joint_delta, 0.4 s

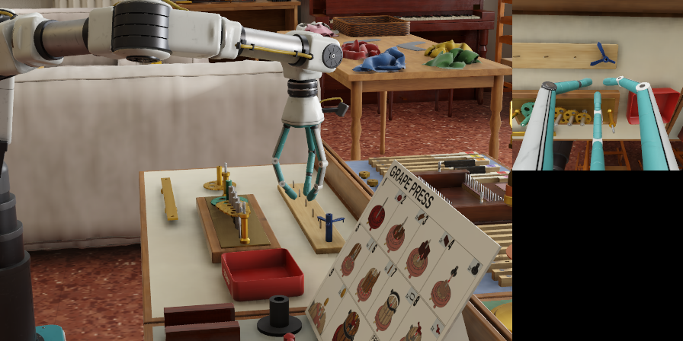R joints 113 54 -118 73 -77 78 -37, 633 -379 115, 0 -1 -100, -61 -80 0, 25, tips 0 -19 200, 16 10 200, -17 9 200. Torso joints 256. Camera 84 -1964 616, 26 93 -26, 96 -28 -2

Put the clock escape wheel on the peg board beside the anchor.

R554593501740454523652501t500500500i500500500m501500500
